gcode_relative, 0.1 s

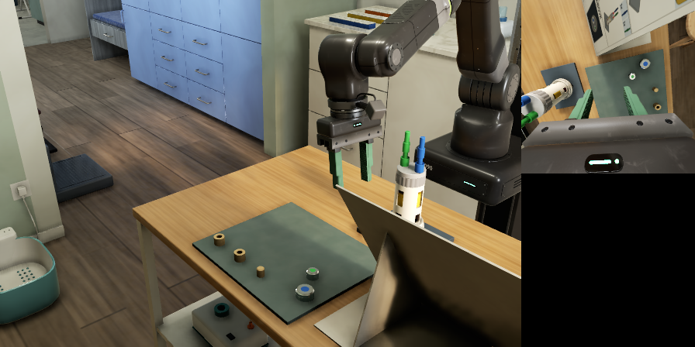R 660 113 203, 2 16 -99, 99 -14 -1, 53. Base. Camera 1340 752 680, -53 -72 -45, -80 60 -3

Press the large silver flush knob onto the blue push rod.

G91 G1 X20.2 Y2.6 Z-21.7 A1.2 B-0.1 C0.0 S54.0
